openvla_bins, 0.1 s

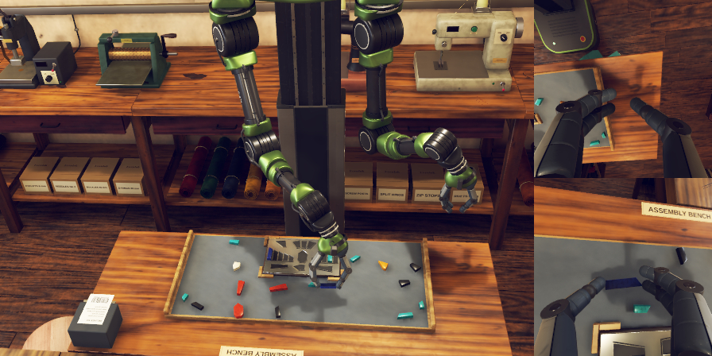R 182 312 1892, -11 99 11, -99 -11 -4, 48, tips 0 -33 145, 12 30 147, -12 34 147. L 583 90 1951, 7 79 61, 95 14 -29, 19, tips 0 19 146, 12 -17 147, -12 -18 147. Base. Camera 2356, -7 -79 -61

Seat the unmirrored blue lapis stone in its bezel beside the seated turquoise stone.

128 125 133 128 101 104 67 128 128 128 128 128 128 128 128 128 128 128 128 128 128 128 38 128 128 128 128 128 128 128 128 128 128 128 128
